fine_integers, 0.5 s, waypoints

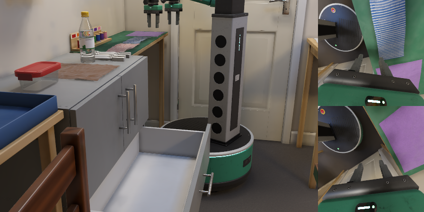R 386 -198 885, 0 0 -100, 100 1 0, 50. L 393 4 884, -1 1 -100, 100 1 -1, 50. Base. Camera -1031 1769 1127, 58 -75 -32, -79 -62 0
38646,-19775,88507,22066,22345,-91,4984,39308,399,88399,-22077,-22221,12,4962,0,0,0

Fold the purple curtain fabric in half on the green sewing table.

57802,-24863,87638,18113,25624,-85,4984,51222,-5807,87569,-18094,-25620,88,4962,-1,0,3
